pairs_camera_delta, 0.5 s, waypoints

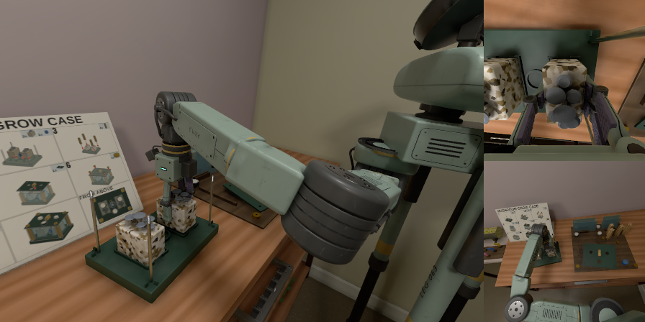R -162 118 560, -10 93 34, 42 -27 87, 51. Base. Camera 395, 11 -93 -34

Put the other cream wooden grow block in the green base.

position x=-1 y=+8 z=+3 rotation rx=+0.0 ry=+0.0 rz=+0.1 grip=-6 | base forward=+0 left=+0 turn_left=+0.0
